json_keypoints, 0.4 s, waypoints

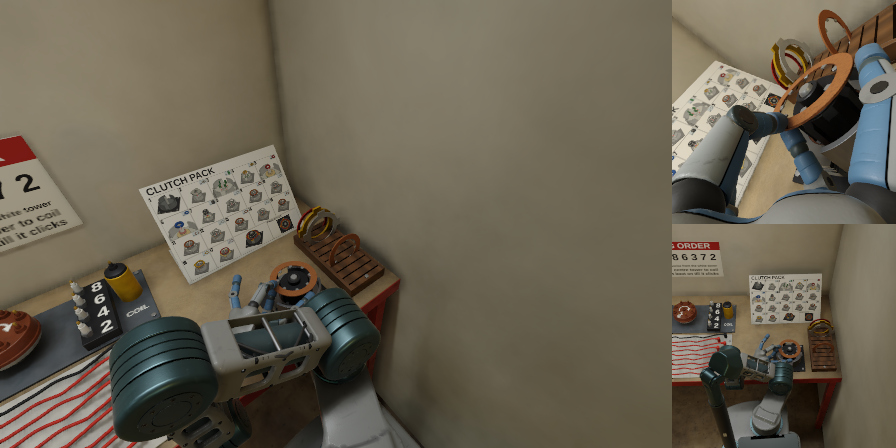R 457 -84 967, 56 -82 -7, -1 8 -100, 0, tips 0 -7 156, 98 0 155, 0 7 157, -97 0 156. Base. Camera 4 107 1566, 57 -51 -64, -66 -75 0
{"arm": {"points": [389.8, 14.4, 975.8, 457.6, -85.1, 977.1, 457.3, -83.5, 957.2], "thumb": [0.0, -7.0, 156.1], "index": [97.8, 0.0, 155.4], "middle": [0.0, 7.4, 156.6], "ring": [-97.1, 0.0, 155.6]}, "base": [0.0, 0.0, 0.000]}

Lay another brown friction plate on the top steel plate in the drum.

{"arm": {"points": [390.7, 13.4, 955.6, 458.4, -86.1, 950.2, 458.3, -83.1, 930.4], "thumb": [0.0, 24.1, 131.0], "index": [97.5, 0.0, 155.6], "middle": [0.0, -38.5, 108.6], "ring": [-97.2, 0.0, 155.5]}}
